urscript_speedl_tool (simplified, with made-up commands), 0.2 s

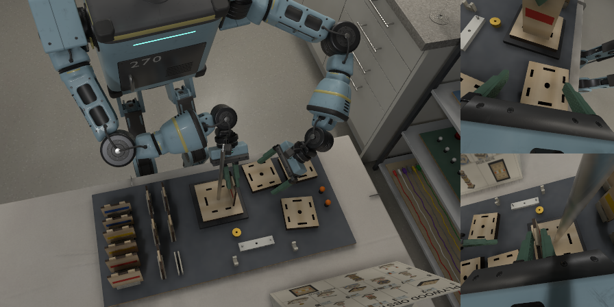R 82 1122 600, 18 73 -66, -96 0 -26, 16. L 203 1187 668, -66 71 -23, -34 0 94, 110. Base. Camera 1250, 6 84 53, 100 -7 0

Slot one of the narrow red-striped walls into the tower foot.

right: speedl(in_tool([0.057, 0.004, -0.068, 0.00, 0.00, 0.00]), a=5)
right: rq_move(219)
left: speedl(in_tool([0.000, 0.000, 0.000, 0.00, 0.00, 0.00]), a=5)
left: rq_move(0)
set_base([0.000, 0.000, 0.00])
